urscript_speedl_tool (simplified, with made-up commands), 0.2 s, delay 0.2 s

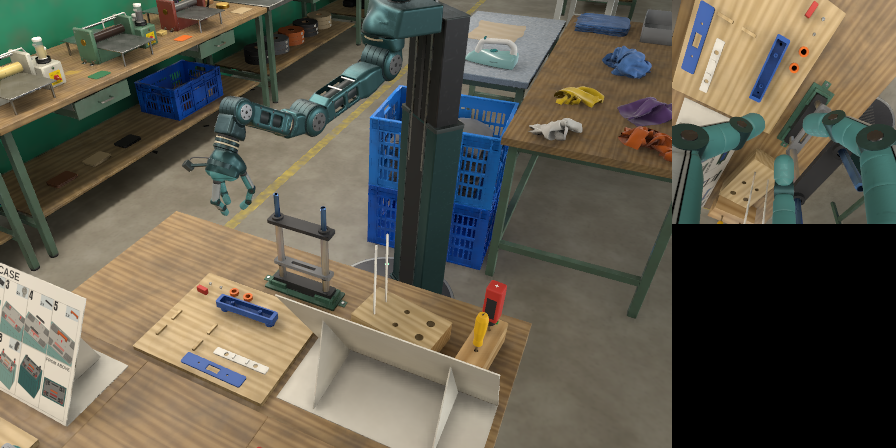R -281 792 1188, 0 100 0, 46 0 89, 38, tips 0 -28 152, 24 14 152, -24 14 152. Base. Camera 1166, -1 59 81, 100 2 0

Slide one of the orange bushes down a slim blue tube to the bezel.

speedl(in_tool([0.000, 0.000, 0.000, 0.00, 0.00, 0.00]), a=5)
rq_move(188)
set_thumb([0.000, 0.000, 0.000])
set_index([0.000, 0.000, 0.000])
set_middle([0.000, 0.000, 0.000])
set_base([0.216, 0.000, 0.00])
